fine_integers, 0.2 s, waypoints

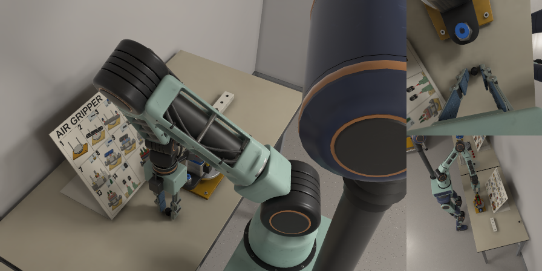R 363 -73 26, 0 0 -100, -100 6 0, 32. Base. Camera -64 504 1054, 34 -61 -72, -87 -50 1
36278,-7288,2630,-21567,22838,12,3198,0,0,0

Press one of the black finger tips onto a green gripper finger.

36272,-7294,2663,-21548,22843,7,897,16,29,0
